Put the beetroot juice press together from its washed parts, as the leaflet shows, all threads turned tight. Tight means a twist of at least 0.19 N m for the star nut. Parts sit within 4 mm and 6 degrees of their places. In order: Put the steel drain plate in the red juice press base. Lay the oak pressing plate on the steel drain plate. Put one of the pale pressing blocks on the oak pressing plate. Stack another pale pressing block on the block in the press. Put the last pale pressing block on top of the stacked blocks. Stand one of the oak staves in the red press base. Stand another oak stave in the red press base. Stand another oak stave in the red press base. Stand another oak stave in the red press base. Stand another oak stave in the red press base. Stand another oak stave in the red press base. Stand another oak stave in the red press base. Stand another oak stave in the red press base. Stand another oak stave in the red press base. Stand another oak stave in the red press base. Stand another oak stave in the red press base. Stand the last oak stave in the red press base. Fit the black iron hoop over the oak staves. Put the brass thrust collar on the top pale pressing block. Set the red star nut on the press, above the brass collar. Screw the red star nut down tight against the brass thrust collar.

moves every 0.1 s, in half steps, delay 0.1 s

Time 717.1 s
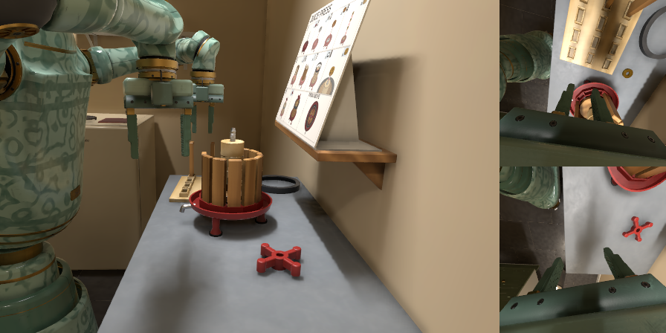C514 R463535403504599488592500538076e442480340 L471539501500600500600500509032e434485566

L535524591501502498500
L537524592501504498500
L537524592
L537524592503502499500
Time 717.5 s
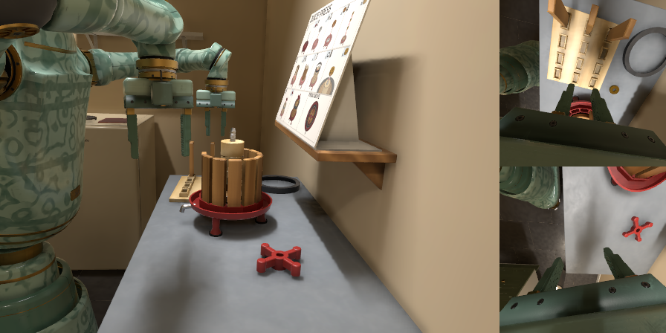C514 R463535403504599488592500538076e442480340 L479544522500600499600500506032e427491574

L536524589503502499500
L536522587501502498500
L531520576500502500500
L522514553501502498500
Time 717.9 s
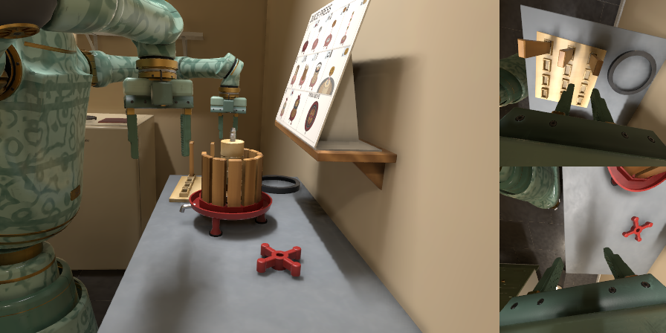C514 R463535403504599488592500538076e442480340 L486549540499600500600501505032e424495577

L515508532501502498500
L506504513
L501500503
hold
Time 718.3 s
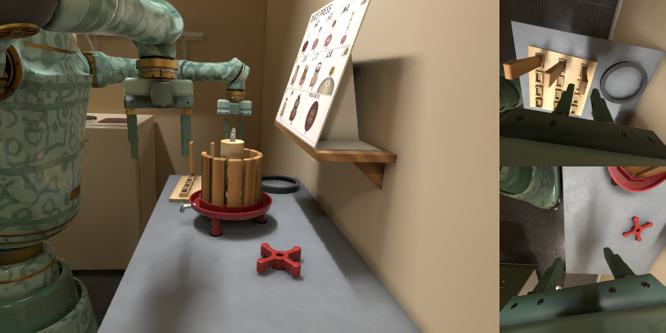C514 R463535403504599488592500538076e442480340 L489552548499600500600501503032e423497577

hold
L501506498
L502516497501502498500
L499526497
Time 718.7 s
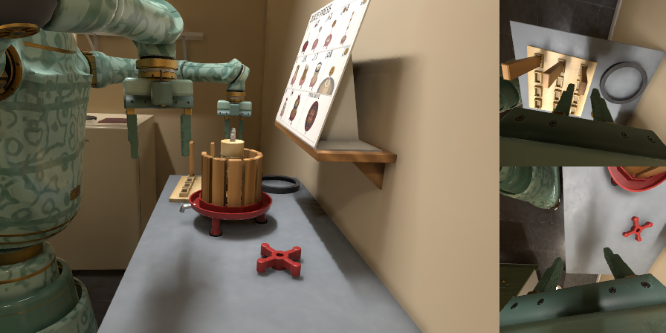C514 R463535403504599488592500538076e442480340 L489553548500600500600500503032e423498577

L498530499
L498526499
L498520499
hold
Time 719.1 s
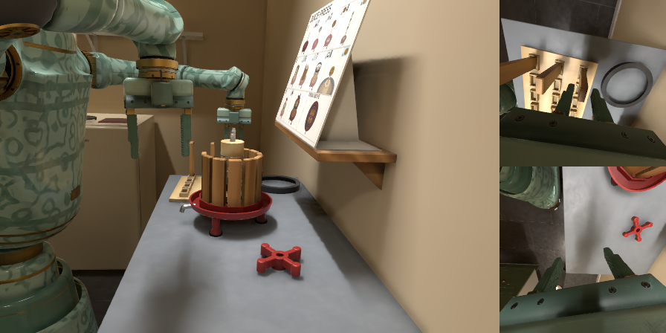C514 R463535403504599488592500538076e442480340 L489559547500600500600500503032e423500577

L500502500
L500500500500500500468
hold
hold
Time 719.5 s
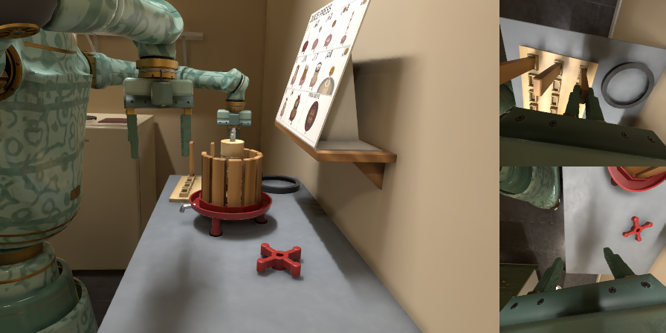C514 R463535403504599488592500538076e442480340 L489560547500600500600500503011e424501577

hold
L498496499
L498486499
L498474499
L498466489500502500500
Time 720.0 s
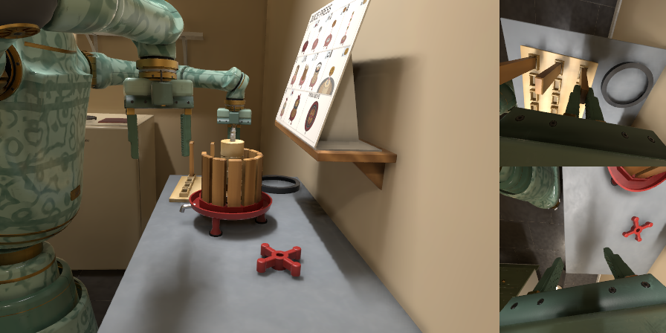C514 R463535403504599488592500538076e442480340 L489557547500600500600500503011e423500577

L493464474500504500500
L489466449500508500500
L486468428500512500500
L483466414500514500500
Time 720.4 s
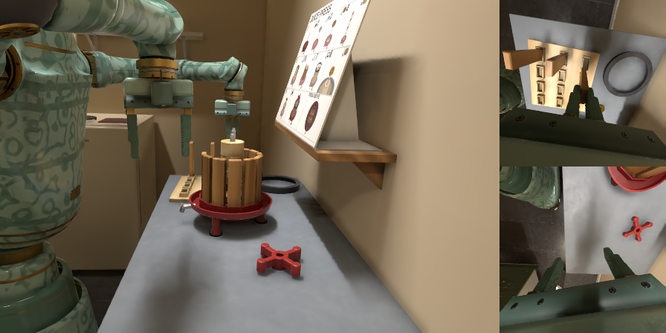C514 R463535403504599488592500538076e442480340 L487549537501600500600499497011e426496575

L481464410500516500500
L480464407499516502500
L480466407499516502500
L480466407500516500500
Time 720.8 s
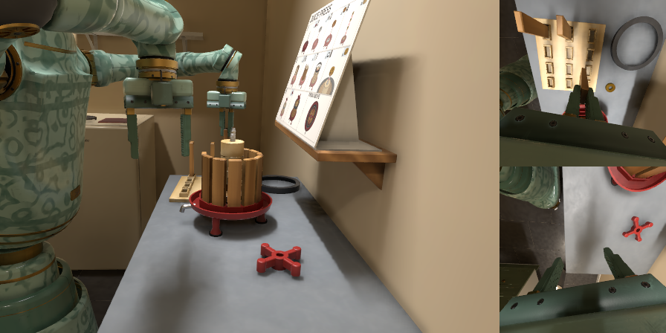C514 R463535403504599488592500538076e442480340 L483542516500600501599500484011e433491568

L480468407498514499500
L480478407497516501500
L480486405499516502500
L480498405500516500500
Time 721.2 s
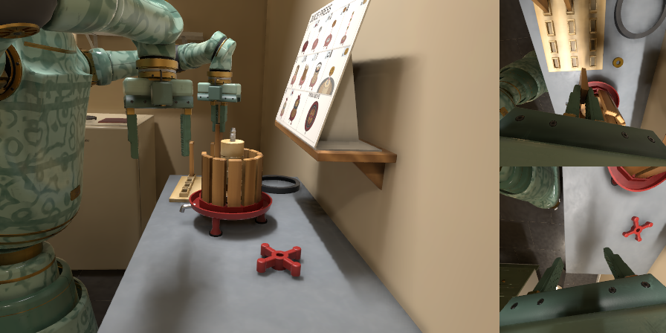C514 R463535403504599488592500538076e442480340 L480537495500600500596500473011e442486556

L480510405500516500500
L484520412498514499500
L488526425498510499500
L492522447497506501500
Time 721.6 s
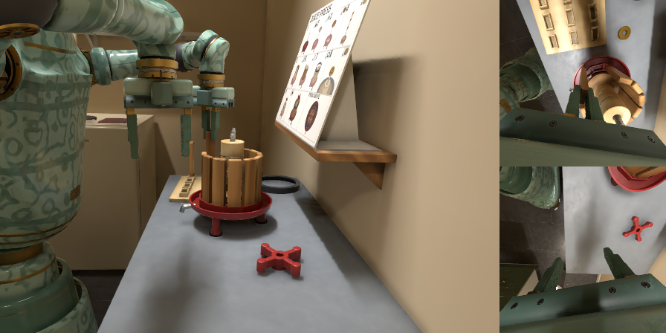C514 R463535403504599488592500538076e442480340 L476541476500600501593500463011e449487542

L500516468
L500508486
hold
L499498502
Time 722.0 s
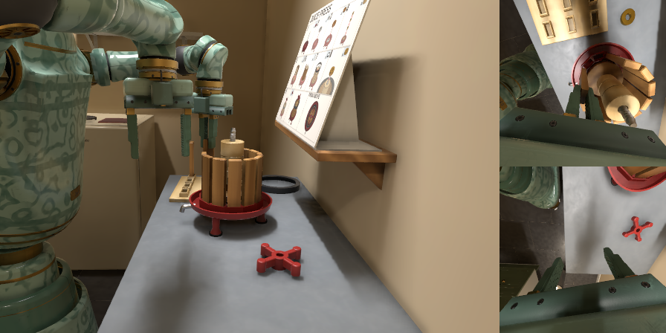C514 R463535403504599488592500538076e442480340 L476543471500600500592500462011e451489539

hold
hold
L499502497
L498504492
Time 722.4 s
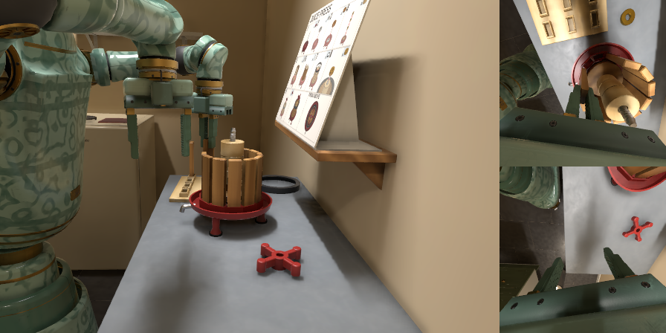C514 R463535403504599488592500538076e442480340 L476543471500600500593500462011e451489539

L498506492
L499508497
L498508499
L498510499
